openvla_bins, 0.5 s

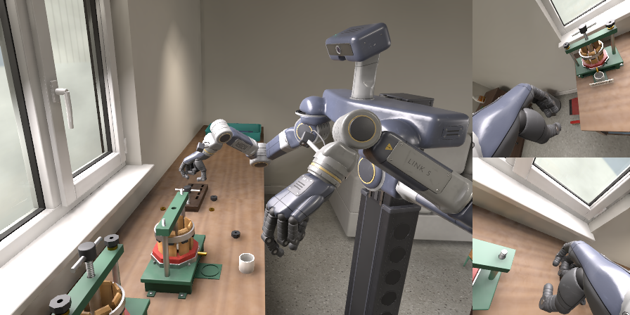R -167 91 1252, -2 95 30, -91 -14 39, 21, tips 17 21 106, 17 72 108, 6 44 74, -10 40 66, -22 39 59. L 89 158 583, -1 95 31, 93 -10 36, 16, tips 15 -31 125, 24 -63 125, 6 -63 125, -10 -41 66, -21 -39 60. Base. Camera 735, 1 -95 -31

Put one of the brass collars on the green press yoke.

144 138 217 128 177 143 57 128 128 128 128 128 128 128 128 128 128 128 128 128 128 128 128 128 128 128 128 128 44 128 128 128 128 128 128 128 128 128 128 128 128 128 128 128 128 128 128
